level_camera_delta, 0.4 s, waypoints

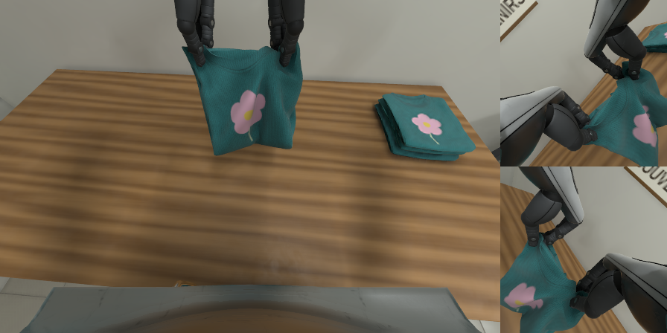R 49 158 319, 0 100 0, -26 0 97, 5, tips 16 27 124, 21 46 124, 5 46 125. L -74 157 318, 0 100 0, -26 0 -97, 2, tips 16 -27 124, 21 -44 123, 4 -45 124. Base. Head 0 58. Camera 465, 0 85 53, 100 0 0

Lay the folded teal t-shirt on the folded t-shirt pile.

R500500500500500500495t503535486i496479488m500489493 L500500500500500500498t503465486i497519489m501508495 B491373500
